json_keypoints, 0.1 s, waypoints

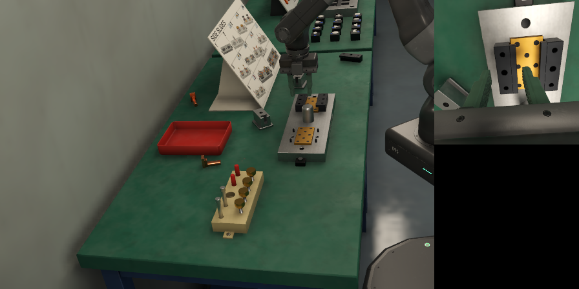R 286 -382 79, 0 0 -100, -79 61 0, 42. Base. Camera 1015 976 830, -26 -82 -51, -91 38 -15
{"arm": {"points": [286.2, -381.2, 199.1, 310.6, -400.5, 79.1, 261.9, -362.7, 79.0]}, "base": [0.0, 0.0, 0.000]}

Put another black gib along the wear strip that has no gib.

{"arm": {"points": [230.4, -497.7, 234.4, 259.7, -516.5, 114.4, 201.0, -478.9, 114.5]}}
